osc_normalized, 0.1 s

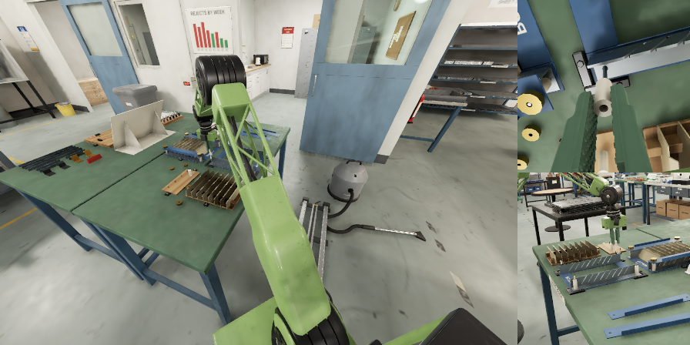R 984 13 91, 0 0 -100, -73 -68 0, 15. Base. Camera 18 156 628, 72 -35 -60, -44 -90 0

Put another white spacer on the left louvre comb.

[-0.005, 0.011, -0.004, 0.000, 0.000, 0.000, 1.00, 0.000, 0.000, 0.000]
